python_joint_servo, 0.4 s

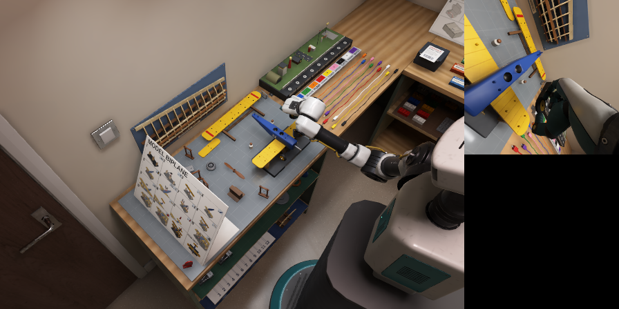R joints 11 28 105 -3 -82 -2, 466 -468 1012, -8 -50 -86, 99 -12 -3, 18, tips 17 24 106, 17 70 108, 6 43 68, -10 42 60, -21 41 54. Torso joints 449. Base. Camera 212 444 2071, 30 -48 -82, -87 -48 -4
arm.servo_j([0.199, 0.487, 1.827, -0.049, -1.434, -0.031])
arm.gripper.move(0.018)
arm.move_thumb(0.017, 0.024, 0.106)
arm.move_index(0.017, 0.070, 0.108)
arm.move_middle(0.006, 0.043, 0.068)
arm.move_ring(-0.010, 0.042, 0.060)
arm.move_little(-0.021, 0.041, 0.054)
torso.move(0.449)
base.move(0.000, 0.000, 0.000)

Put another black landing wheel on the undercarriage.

arm.servo_j([0.082, 0.464, 1.860, -0.180, -1.406, 0.090])
arm.gripper.move(0.003)
arm.move_thumb(0.017, 0.027, 0.105)
arm.move_index(0.018, 0.067, 0.107)
arm.move_little(-0.021, 0.040, 0.054)
